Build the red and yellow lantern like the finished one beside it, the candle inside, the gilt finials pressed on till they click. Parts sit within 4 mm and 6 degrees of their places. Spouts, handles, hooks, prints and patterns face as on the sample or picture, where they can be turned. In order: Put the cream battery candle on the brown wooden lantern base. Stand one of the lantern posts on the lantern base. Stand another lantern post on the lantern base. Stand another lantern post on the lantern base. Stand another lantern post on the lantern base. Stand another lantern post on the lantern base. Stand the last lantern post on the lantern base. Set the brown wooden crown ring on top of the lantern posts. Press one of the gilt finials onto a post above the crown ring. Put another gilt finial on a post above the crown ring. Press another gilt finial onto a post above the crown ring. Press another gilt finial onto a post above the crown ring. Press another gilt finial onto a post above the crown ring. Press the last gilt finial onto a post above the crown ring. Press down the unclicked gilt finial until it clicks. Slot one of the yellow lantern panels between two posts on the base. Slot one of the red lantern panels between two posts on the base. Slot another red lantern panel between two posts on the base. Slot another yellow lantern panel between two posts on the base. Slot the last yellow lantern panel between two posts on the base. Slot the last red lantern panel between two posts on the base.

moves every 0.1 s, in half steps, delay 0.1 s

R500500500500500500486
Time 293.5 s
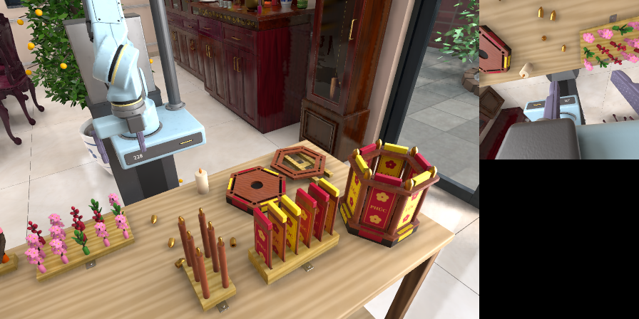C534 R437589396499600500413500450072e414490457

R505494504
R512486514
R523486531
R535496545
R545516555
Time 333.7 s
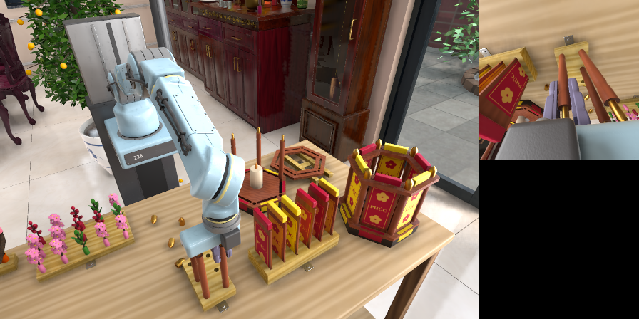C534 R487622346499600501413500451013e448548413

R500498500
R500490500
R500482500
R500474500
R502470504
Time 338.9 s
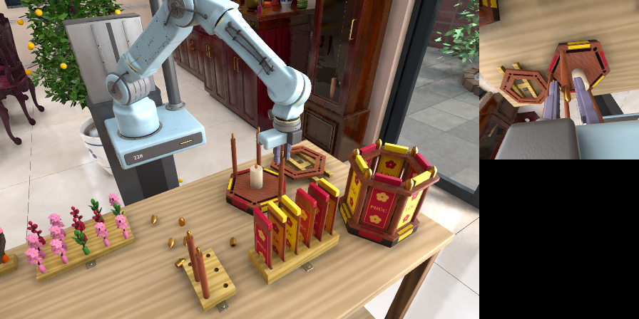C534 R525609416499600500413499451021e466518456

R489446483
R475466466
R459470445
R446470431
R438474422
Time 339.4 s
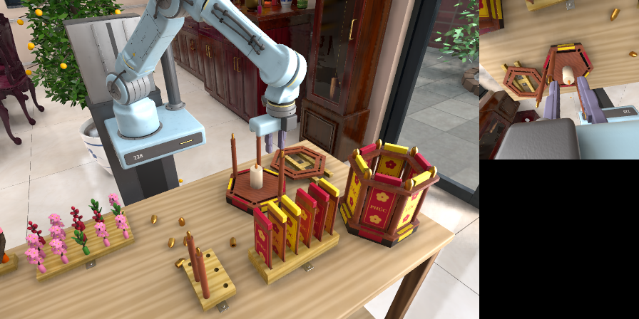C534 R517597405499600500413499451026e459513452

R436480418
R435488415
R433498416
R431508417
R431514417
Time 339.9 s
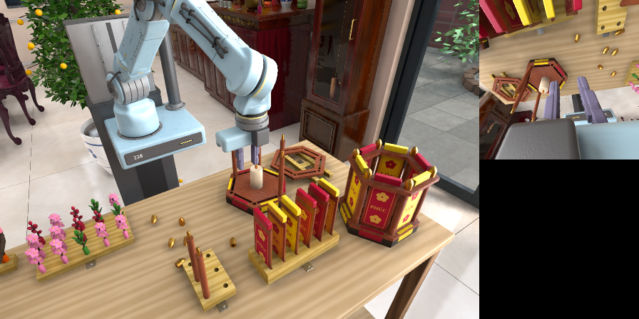C534 R499595383499600500413499450026e450514441

R429516417
R430514419
R429510417
R432512418
R442516429
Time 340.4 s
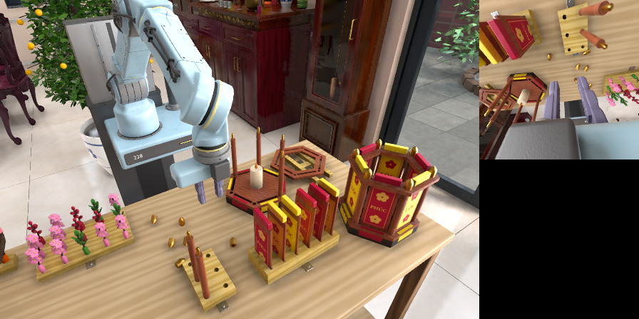C534 R480599360499600500413500450026e442521427

R450520440
R469526462
R486526482
R496516493
hold
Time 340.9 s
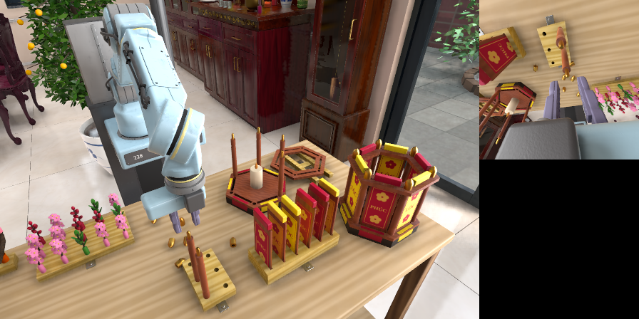C534 R472604351499600500413500450026e439527420

hold
hold
R500522500
R500544500500500500495
R499562498
R499564498
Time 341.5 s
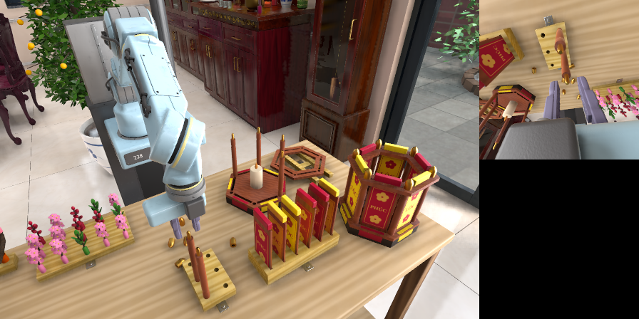C534 R472611351499600500413499450023e440530418

R500556500
R502540499
R497522499
R494510497
hold
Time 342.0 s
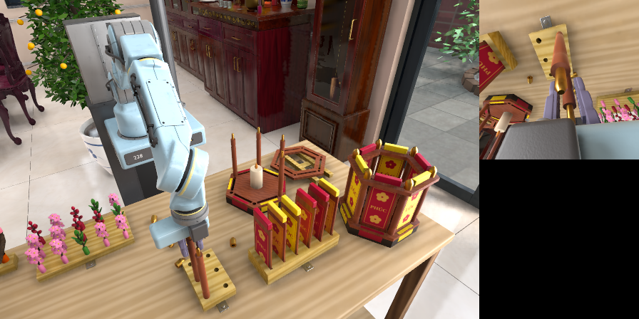C534 R472622350499600500413500451021e440535416

hold
R500500500500500500479
hold
hold
hold
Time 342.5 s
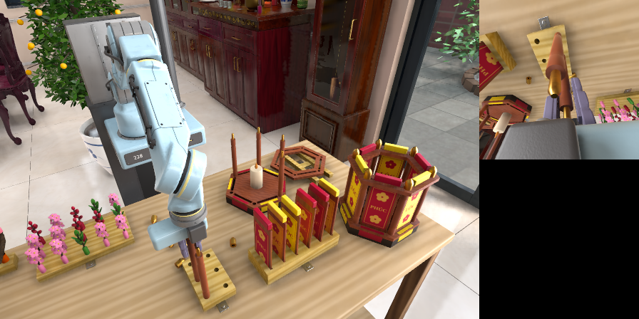C534 R471622350499600500413500451014e440535416

hold
hold
R502498499
R502490499
R501482502
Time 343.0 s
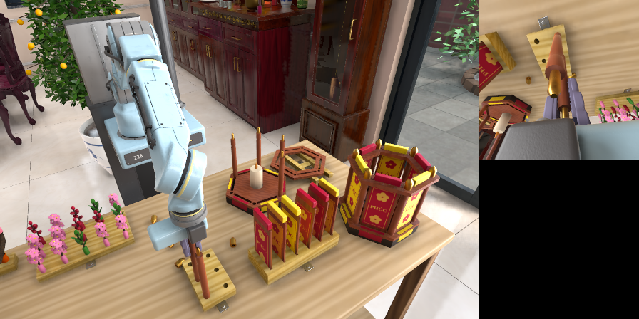C534 R471622350499600500413499451013e440535416

R501474502
R502470504
R506476520
R509482543
R517484566
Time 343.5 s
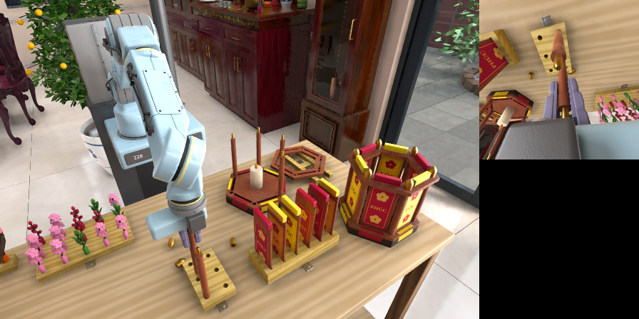C534 R472616353499600500413500451013e440528420

R520484585
R522484597
R524484601
R524486601
R524486601
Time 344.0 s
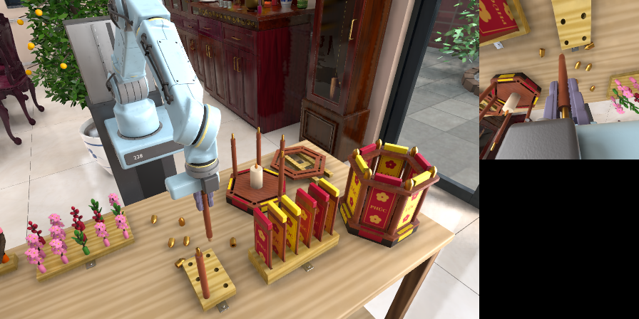C534 R478611378500600500413499450013e442513436

R525486602
R525488602
R525494602
R524500601
R523510590
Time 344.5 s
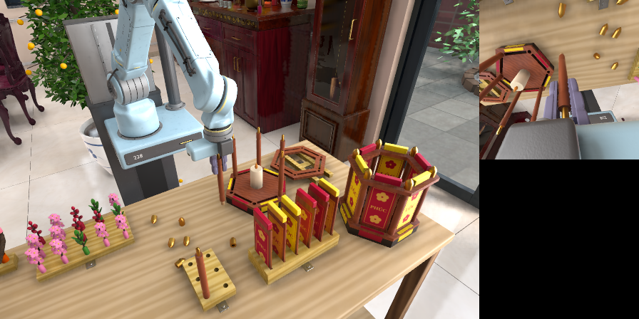C534 R484609406500600500413499450013e444503453

R518516577
R512522548
R507522526
R503514510
hold
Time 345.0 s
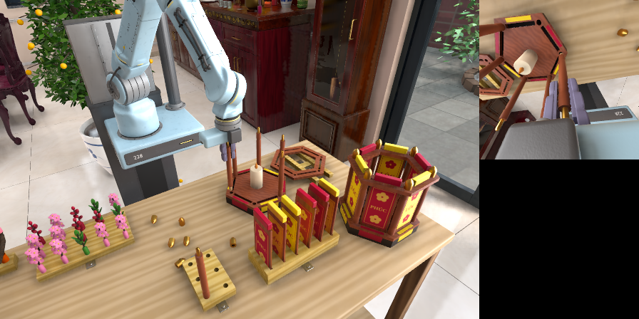C534 R488613421499600500413499450013e447502457

hold
hold
R500506500
R500510500
R500514500
R499514498
